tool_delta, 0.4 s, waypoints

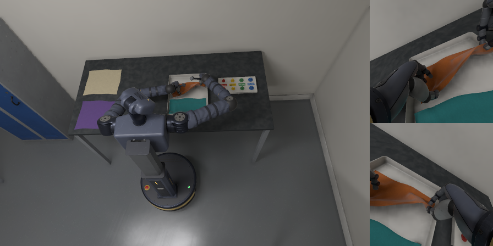R -30 1643 1200, -17 99 0, 2 0 100, 0, tips 15 41 123, 17 54 123, 6 45 63, -11 43 56, -22 42 51. L -198 1679 1167, 25 97 2, 10 0 -99, 23, tips 15 -20 124, 15 -73 125, 6 -44 75, -10 -40 66, -22 -39 59. Base. Camera 1734, -8 88 46, 100 9 0

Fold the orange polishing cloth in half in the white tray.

R500500500t502516493i502485493m500500500r500500500l501500500 L502501517502507493499t500500500i500500500m500500500r500500500l500500500 B500500500
